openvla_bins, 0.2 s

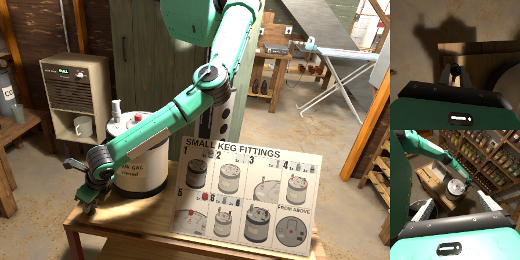R -220 -613 917, 25 93 -27, -65 -5 -76, 110. L -332 238 812, -39 73 57, 36 -44 82, 23. Base. Camera 687, 8 -87 -49

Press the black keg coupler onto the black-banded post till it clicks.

128 128 128 128 128 128 255 134 107 112 127 118 119 1 128 128 128
